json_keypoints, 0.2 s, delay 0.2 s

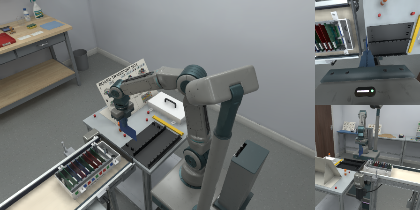R 445 106 243, 0 0 -100, 1 -100 0, 1. Base. Camera -246 622 1090, 51 -57 -65, -75 -67 -1
{"arm": {"points": [444.9, 107.1, 363.5, 444.5, 116.8, 243.4, 444.8, 96.2, 243.5]}, "base": [0.0, 0.0, 0.000]}

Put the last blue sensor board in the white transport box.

{"arm": {"points": [483.0, 211.9, 373.6, 482.8, 221.9, 253.7, 483.1, 201.9, 253.6]}, "base": [0.2, 0.0, 0.000]}
